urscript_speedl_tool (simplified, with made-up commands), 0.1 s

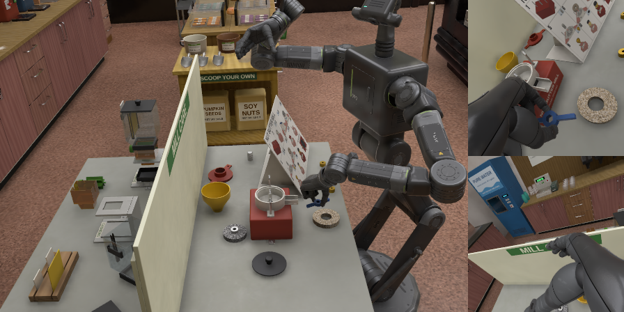R 39 508 1546, -14 51 -85, -99 2 17, 96, tips 15 -12 123, 21 106 124, 4 106 125, -13 107 122, -28 104 102. L 220 981 1352, 9 99 8, 68 0 -74, 12, tips 15 -27 124, 16 -62 125, 7 -45 63, -10 -43 56, -22 -42 51. Base. Camera 1133, -3 50 86, 100 7 0

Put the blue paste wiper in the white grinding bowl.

right: speedl(in_tool([0.000, 0.000, 0.000, 0.00, 0.00, 0.00]), a=5)
right: rq_move(0)
right: set_thumb([0.000, 0.000, 0.000])
right: set_index([0.000, 0.000, 0.000])
right: set_middle([0.000, 0.000, 0.000])
right: set_ring([0.000, 0.000, 0.000])
right: set_little([0.000, 0.000, 0.000])
left: speedl(in_tool([-0.023, -0.147, -0.098, 0.15, 0.00, -0.95]), a=5)
left: rq_move(255)
left: set_thumb([0.000, 0.000, 0.000])
left: set_index([0.000, 0.000, 0.000])
left: set_middle([0.000, 0.000, 0.000])
left: set_ring([0.000, 0.000, 0.000])
left: set_little([0.000, 0.000, 0.000])
set_base([0.000, 0.000, 0.00])
